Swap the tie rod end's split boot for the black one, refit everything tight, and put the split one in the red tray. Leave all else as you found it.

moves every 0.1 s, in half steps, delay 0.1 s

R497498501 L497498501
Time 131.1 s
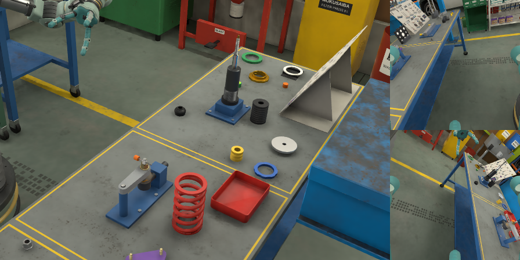C535 R308667535566528570574489434142t500418647i571541647m429541647e204632517 L405682645474528407405474518142t500582647i571459647m429459647e366700727

B502500499
B507501497
R499498502 B514501495
B522502492
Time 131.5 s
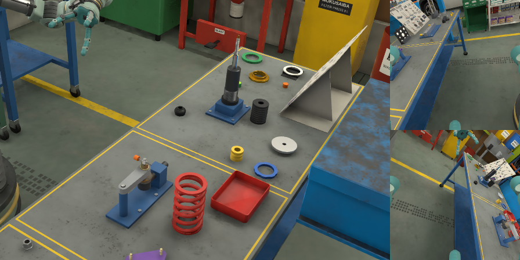C535 R309667534566528569574489434142t500418647i571541647m429541647e206632517 L407682644474528408405474519142t500582647i571459647m429459647e369700725

B529503489
B536503486
L501498503 B542503484
B548504482
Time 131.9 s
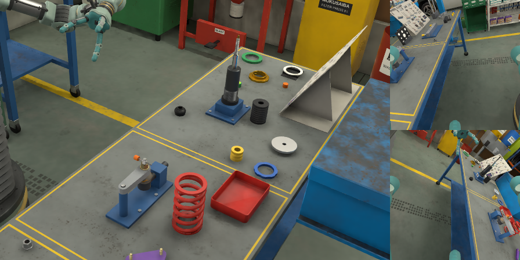C535 R317667528569529567572489431142t500418647i571541647m429541647e212632515 L419682635471528409406474522142t500582647i571459647m429459647e380700719

B552505480
B556504478
B559504477
B562505476
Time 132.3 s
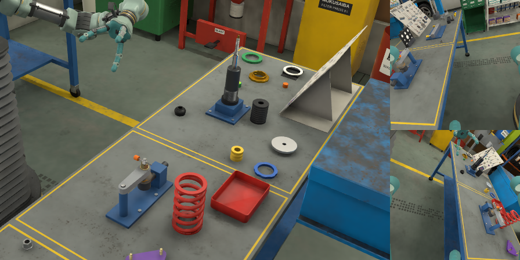C535 R331667518572529563568489427142t500418647i571541647m429541647e224632510 L439682618466528410407474528142t500582647i571459647m429459647e404700705

B563505475
B564505475
B563505476
B562505476
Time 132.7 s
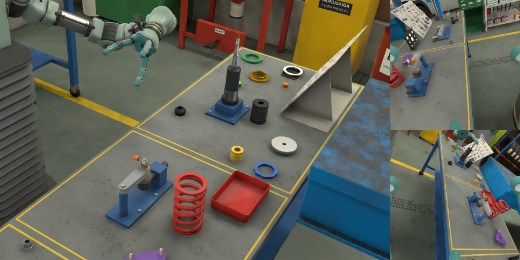C535 R348667502577529557562489422142t500418647i571541647m429541647e243632502 L464682593458528413410474535142t500582647i571459647m429459647e439700680

B559504477
B557504478
B553504480
B548504481
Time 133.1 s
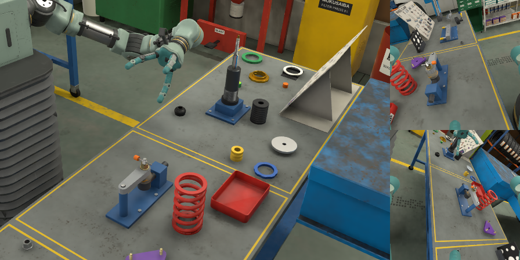C535 R359667489580529552557489419142t500418647i571541647m429541647e253632497 L480682574454528416412474540142t500582647i571459647m429459647e457700665

B542504484
B536503486
B530502489
B523502491
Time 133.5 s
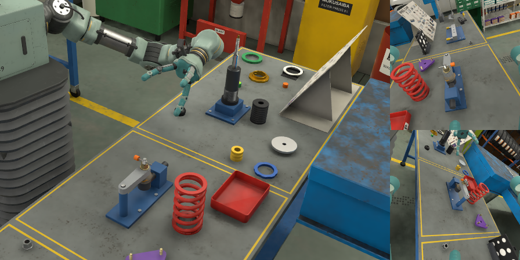C535 R368667479582529549553489416142t500418647i571541647m429541647e262632491 L492682558450528418414474544142t500582647i571459647m429459647e475700649

B516502494
B508501496
hold
hold
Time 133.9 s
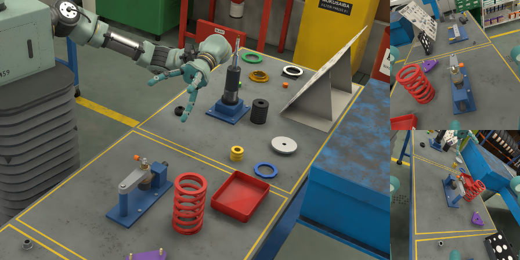C535 R370667475583529547552489415142t500418647i571541647m429541647e266632489 L496682552448528419415474545142t500582647i571459647m429459647e482700642

hold
hold
hold
hold
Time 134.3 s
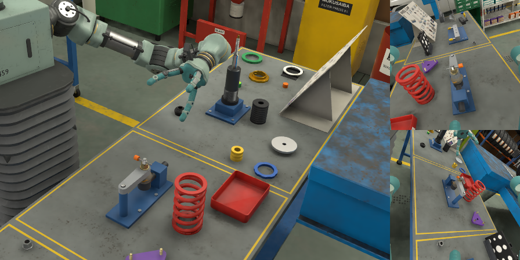C535 R370667476583528547552489415142t500418647i571541647m429541647e266632489 L496682553449528419415474545142t500582647i571459647m429459647e482700642

hold
hold
hold
hold
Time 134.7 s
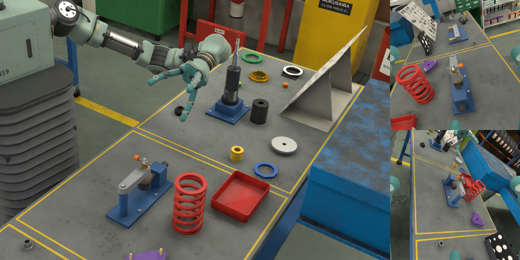C535 R370667476583529547552489415142t500418647i571541647m429541647e266632489 L496682553449528419415474545142t500582647i571459647m429459647e482700642

R499500504500502500500t500501500i499500500m501500500 Lt500499500i499501500m501501500
R493508512503512497500t500509500i492496500m508496500 L500498500504496495500t500491500i492505500m508505500
R486516520507522492500t500512500i490494500m510494500 L500496500510492491500t500488500i490506500m510506500
R482524525509530488500t500511500i491494500m509494500 L500494500514490486500t500489500i490505500m510505500
R482528525509530486500t500508499i491495499m509495499 L501494498514490486500t500492500i490505500m510505500
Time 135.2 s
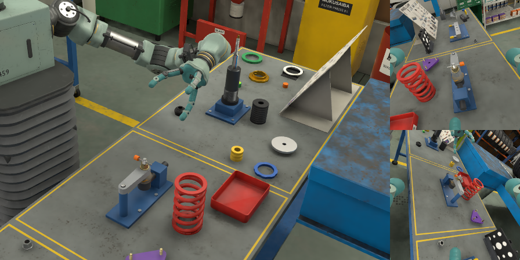C535 R369669477588525541544490411127t500428647i562536647m438536647e262631494 L496682552452533419413475542127t500572647i562464647m438464647e482699643

R488530521512530485500t500506500i491495500m509495500 L501498496514492486500t500494500i490505500m510505500
R493530519515528484500t500505500i491495500m509495500 L501498496514490486500t500495500i491506500m509506500
R501532515515526482500t500506500i490494500m510494500 L501498496514490486500t500495500i491506500m509506500
R505534515516524480500t500507500i490494500m510494500 L501498498514490486500t500493500i490506500m510506500
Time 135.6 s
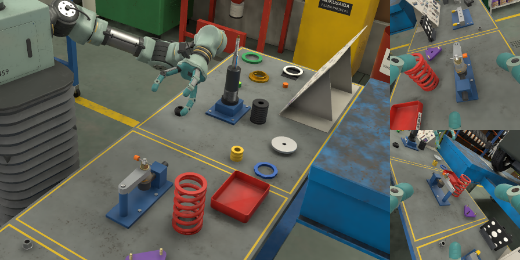C535 R367674480596513525526494404106t500436647i551530647m449530647e256636499 L497682551460544420408480534105t500564647i551471647m449470647e484695644

R511536511519522479500t500508500i490494500m510494500 L501496498514490486500t500492500i490506500m510506500
R519538507519520479500t500508500i490494500m510494500 L501496498514490486500t500491500i490506500m510506500
R528538504520518480500t500508500i490494500m510494500 L501496496514490486500t500492500i490506500m510506500
R539540504522516481500t500508500i490494500m510494500 L500498496514492486500t500492500i489506500m511506500
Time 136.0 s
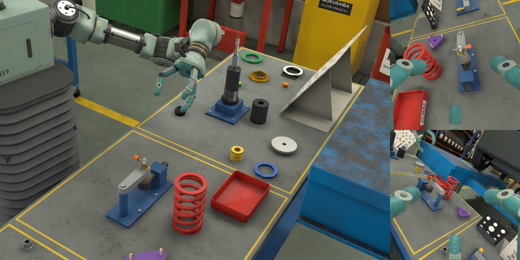C535 R370681482599498512512503401081t500446647i539523647m461523647e255647495 L497682551469554422405485527080t500554647i539478647m461478647e485691644

R551542502525514480500t500508500i489494500m511494500 L500498496514492486500t500492500i489506500m511506500
R561542502527512480500t500512500i489494500m511494500 L501498498514490486500t500489500i490506500m510506500
R571540506528510483500t500512500i495497500m505497500 L501498498514490486500t500488500i495503500m505503500
R576538508529510485500t500512500i496497500m504497500 L501496498514490486500t500487500i496502500m504502500
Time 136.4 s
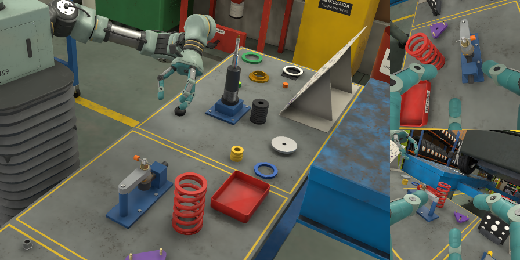C535 R378687482599486503506516402057t500456647i528517647m472517647e261657487 L498683550478563425403491521057t500544647i528484647m472484647e486688644

R582538514530508488500t500509500i499499500m501499500 L499496497514490486500t500491500
R585536520532508489500t500508497i487493495m513493495 L499496497514490486500t500492497i487507495m513507495
R587534525533508491500t500503500i499500500m501500500 L499498497514490486500t500496500i499500500m501501500
R585532528533508493500t500507498i492496497m508496497e611574450 L501496498514490486500t500491497i490506496m510506496
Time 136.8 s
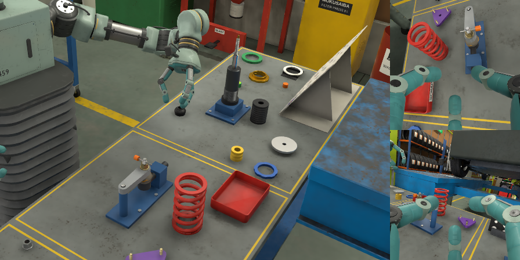C535 R393695483597478495503535406040t500469646i523513646m477513646e277671474 L498683549488571430401498514039t500531646i522487646m478487646e487684643

R587528531534508494500t500516495i484491492m516491492 L501498498514492486500t500483494i483510491m517510491
R587524535534508496500t500501500i501500500m499500500 L499496497514492486500t500501501i505498501m495497501
R588522540534508496500t500495503i509505504m491505504 L500498496514492486500i511494504
R586520544534508496500 L500498496514490486500
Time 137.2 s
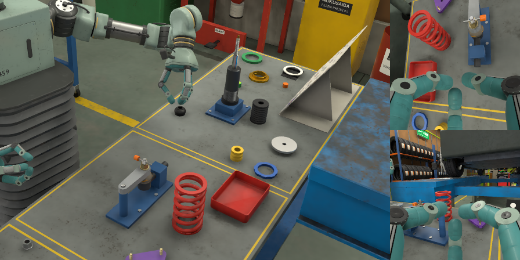C535 R411701489596476484500556417020t500478644i514508643m486508643e302688466 L499683548500578437401506508020t500522644i514492643m486492643e489678641

R585520545535508498500 L500498496514490486500t500503501
R585518547535508498500t500499500 L499496497515490484500
R584518549534510500500e623568519 L500496496515490484500e505480476
R583516551533510498500e626566529 L500498496514492486500
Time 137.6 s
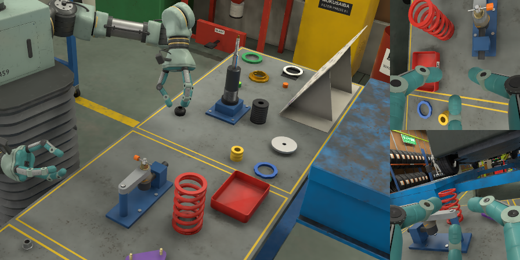C535 R427705497594479474497573432039t500472647i524514647m476514647e324702467 L500683548511583445401515503039t500528647i524486646m476486646e490673637

R583516553532512500500e624562539 L498498495514492486500
R582514555534512500500 L500498496514490486500
R581512557534512500500 L500496496512490485500
R581512557534512500500 L498498495514490486500
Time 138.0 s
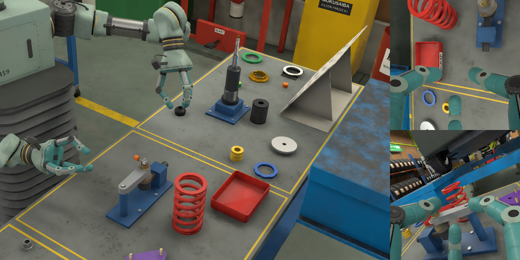C535 R441708505592485465494584447039t500472647i524514647m476514647e340711473 L500684547520586453403522500039t500528647i524486646m476486646e491670634

R581512557532512500500 L498496495514492486500e502462477
R581512557532512500500 L498496495515492484500
R580512559532514500500e603530582 L500498496514492486500e500458478
R575510556530514501500e595520581 L498498495514492486500
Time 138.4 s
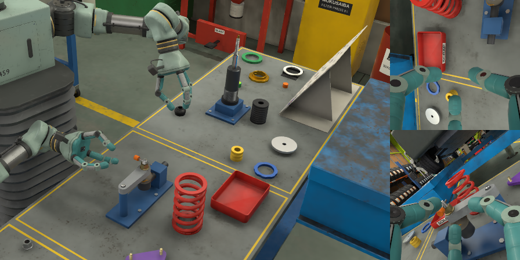C535 R456711515589493456490594466039t500472647i524514647m476514647e360720487 L501684546530587462405531496039t500528647i524486646m476486646e491664631

R551506539521510502500 L499496497510494491500
L498496499
R501500503
hold
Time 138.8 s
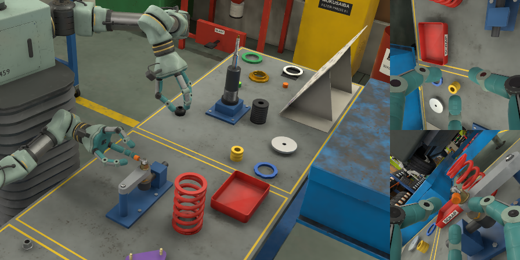C535 R466713523586501449488597481039t500472647i524514647m476514647e372723499 L501684546537588469407537495039t500528647i524486646m476486646e491659628

hold
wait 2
R496494500 L496496500
L494494500
hold
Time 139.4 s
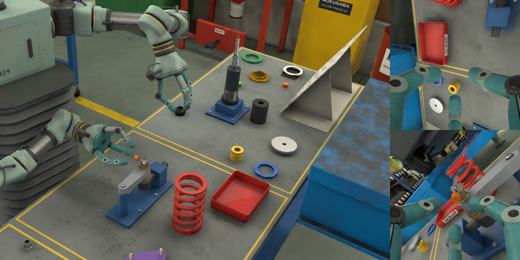C535 R466713523586501449488597481039t500472647i524514647m476514647e372723498 L501684546537588469407537495039t500528647i524486646m476486646e491659628

R496496499
hold
hold
R497496501
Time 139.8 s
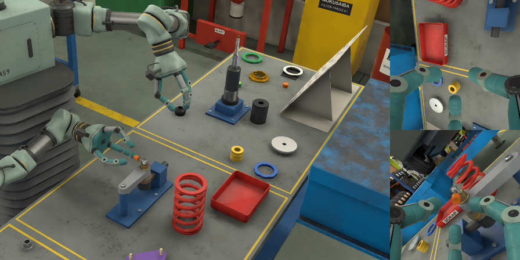C535 R466713523586501449488597481039t500472647i524514647m476514647e372723498 L501684546537588469407537495039t500528647i524486646m476486646e491658628

R501494496
R508492486
R513490477
R513492477
R515494482
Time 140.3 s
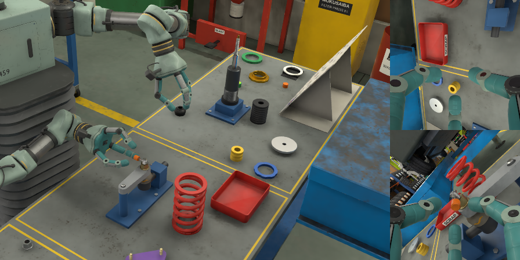C535 R468712520586501449488597481039t500472647i524514647m476514647e373721496 L501684546537588469407537495039t500528647i524486646m476486646e491658628

R516496487
R512496490
hold
hold
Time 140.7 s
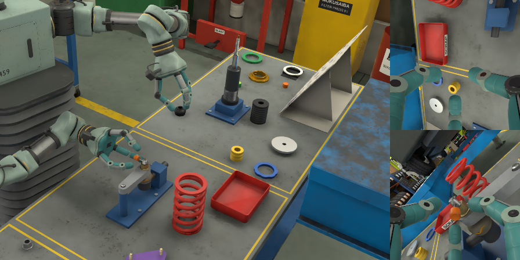C535 R471712518586501449488597481039t500472647i524514647m476514647e374719496 L501684546537588469407537495039t500528647i524486646m476486646e491658628

hold
Rt500504500i496497500m504497500 Lt500496500i497502500m503502500
Rt500505500i495497500m505497500 Li496502500
Rt500505500i495497500m505497500 Lm504502500
Rt500505500i495497499m505497499 Lt500496499i495502499m504502499
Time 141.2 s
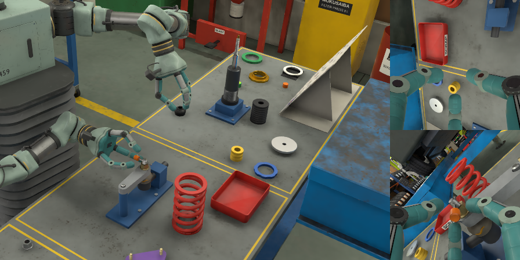C535 R471712518586501449488597481030t500477647i520511647m480511647e374719495 L501684546537588469407537495032t500524647i521488646m479488646e491658628

Rt500505500i495497499m505497499 Lt500499500i499500500m501501500
Rt500505500i495497500m505497500
Rt500505500i496498500m504498500
Rt500505500i496498500m504498500
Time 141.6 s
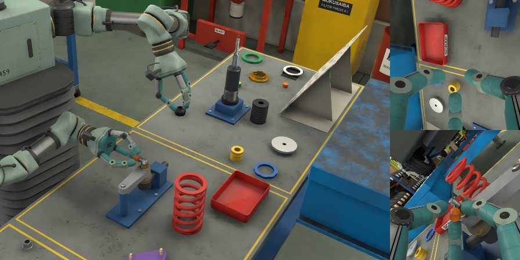C535 R471712518586501449488597481018t500483647i514508647m486508647e374719495 L501684546537588469407537495030t500523646i520488646m480489646e491658628

Rt500505500i495497500m505497500
Rt500505500
Rt500505500i499500500m501500500
Rt500505498i493496496m507496496
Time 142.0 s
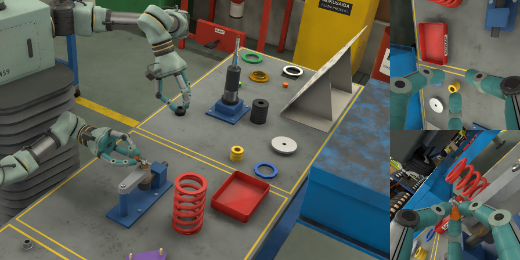C535 R471712518586501449488597481011t500487647i512507648m488507648e374719495 L501684546537588469407537495030t500523646i520488646m480489646e491658628

Rt500509494i486492491m514492491
Rt500513492i481489487m519489487
R495498502i482490488m518490488
R486496508t500512493m517490489
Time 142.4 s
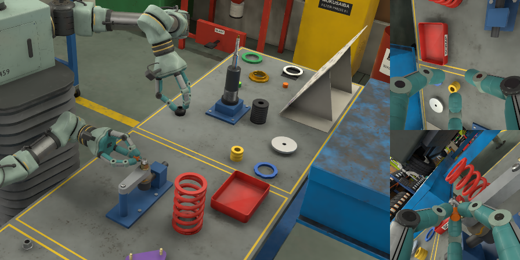C535 R471712518586501449488597481008t500489646i511506646m489506646e374719495 L501684546537588469407537495030t500523646i520488646m480489646e491658628

R475496514
R468496518e492510503
R467498519e490512505
R465498519e489514506
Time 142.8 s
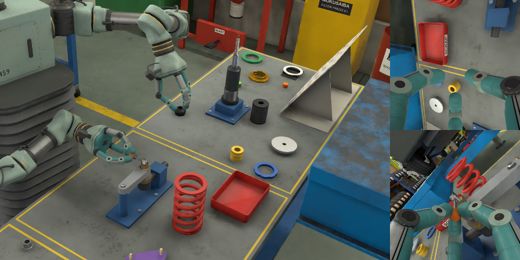C535 R467712520586501449488597481008t500488646i511506646m489506646e372721496 L501684546537588469407537495030t500523646i520488646m480489646e491658628

R464496516e486516508
R461490500501502503500e482508495
R461482479506504507500e480496480 L495498496
R458468448510504512500e477472455 L483506478506500507500e497484473
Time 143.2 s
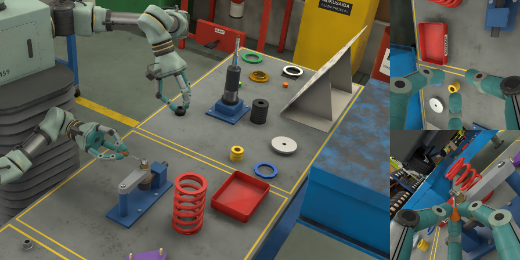C535 R461711522586502449487597481008t500488646i511506646m489506646e370724497 L501684546537588469407537495030t500523646i520488646m480489646e491658628

R455458423513504518500e472452434 L468518456512500513500e494478442
R452452402514506520500e465436418 L452526435517500522500
R453448394514506520500e459426416 L445532425520500525500
R455446393512506520500e452422419 L444534423522500526500
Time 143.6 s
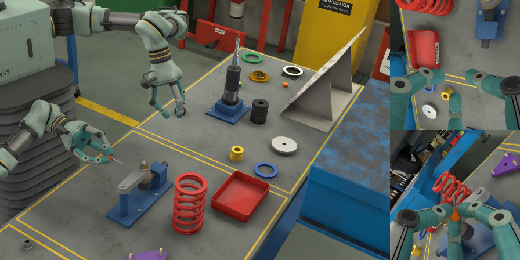C535 R452704505583517447474596491008t500488646i511506646m489506646e363713483 L494688536526594477404526498030t500523646i520488646m480489646e490655615

R457442394513506518500e445420425 L444534423522500526500
R459442394513504518500e440424434 L443532425522500526500
R459442394513504518500e435428441 L443534425522500526500
R459446394513504518500e433434451 L448532429521500523500
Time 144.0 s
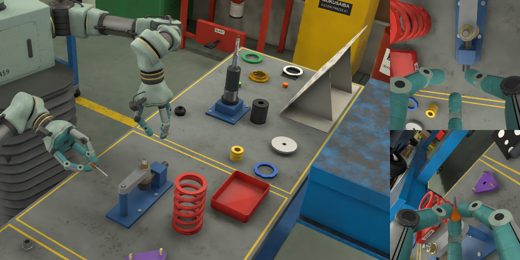C535 R445694485579531447463593499008t500488646i511506646m489506646e352699470 L484695522510599492400510500030t500523646i520488646m480489646e483655595

R459446399511506517500e441448465 L455526438518500520500
R468454417510504514500e467504496 L470516461510500512500
R475462437506504511500i482492489m518491489e498554523 L487506484504500506500
R481476454505502508500e517570534 L497500501
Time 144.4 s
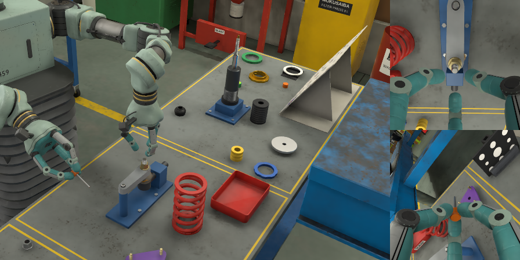C535 R439687469574540447455589505008t500488646i511506646m489506646e345693465 L478699513500600500400500501030t500523646i520488646m480489646e477655583

R490486475502502505500e517544524
R495492492
hold
hold
